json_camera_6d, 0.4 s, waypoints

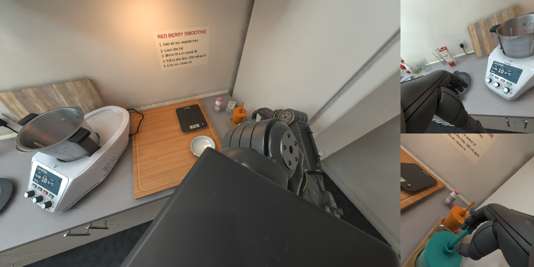R 288 -63 689, -10 42 90, -26 -89 38, 24, tips 13 22 105, 20 58 105, 5 59 106, -8 34 54, -18 33 49. L -636 273 220, 19 45 87, 75 51 -42, 78, tips 12 6 105, 17 -85 105, 3 -85 105, -11 -85 102, -24 -85 87. Base. Head -57 54. Camera 692, 0 -59 -80
{"right": {"position": [0.288, -0.063, 0.689], "rotation": [-0.959, 0.199, -0.201, -0.264, -0.885, 0.383], "gripper": 0.024, "thumb": [0.013, 0.022, 0.105], "index": [0.020, 0.058, 0.105], "middle": [0.005, 0.059, 0.106], "ring": [-0.008, 0.034, 0.054], "little": [-0.018, 0.033, 0.049]}, "left": {"position": [-0.636, 0.273, 0.220], "rotation": [0.638, -0.732, 0.239, 0.747, 0.514, -0.422], "gripper": 0.078, "thumb": [0.012, 0.006, 0.105], "index": [0.017, -0.085, 0.105], "middle": [0.003, -0.085, 0.105], "ring": [-0.011, -0.085, 0.102], "little": [-0.024, -0.085, 0.087]}, "base": [0.000, 0.000, 0.000], "head": [-0.991, 0.935]}

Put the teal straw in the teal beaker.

{"right": {"position": [0.288, -0.066, 0.685], "rotation": [-0.959, 0.202, -0.197, -0.265, -0.883, 0.386], "gripper": 0.023, "thumb": [0.012, 0.022, 0.104], "index": [0.020, 0.057, 0.105], "middle": [0.006, 0.057, 0.105], "ring": [-0.008, 0.034, 0.056], "little": [-0.018, 0.033, 0.049]}, "left": {"position": [-0.636, 0.272, 0.220], "rotation": [0.639, -0.732, 0.236, 0.746, 0.516, -0.421], "gripper": 0.078, "thumb": [0.012, 0.006, 0.105], "index": [0.018, -0.085, 0.105], "middle": [0.003, -0.085, 0.105], "ring": [-0.011, -0.085, 0.102], "little": [-0.024, -0.085, 0.087]}, "base": [0.000, 0.000, 0.000], "head": [-0.980, 0.931]}
